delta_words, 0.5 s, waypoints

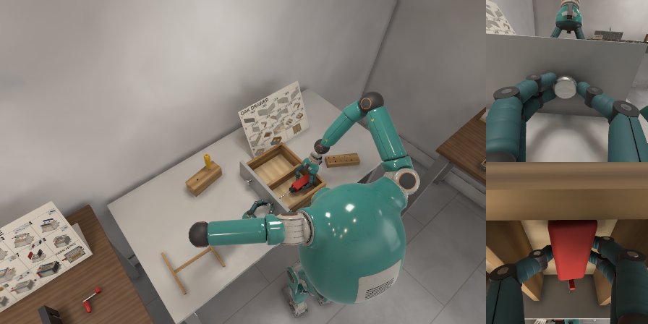R 276 1335 867, -32 92 -24, 63 2 -77, 35, tips 0 -22 142, 12 30 147, -12 30 148. L 103 1335 727, 78 2 63, 63 -1 -78, 25, tips 0 21 145, 12 -22 147, -12 -21 147. Base. Camera 1403, -1 80 60, 100 2 0

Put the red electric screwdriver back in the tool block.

R left 1 up 2 away 1 tipaway 0 close 15t500538478i500461483m500460482 L right 1 tipaway 0 open 25t500513500i500489500m500487500 B500500500
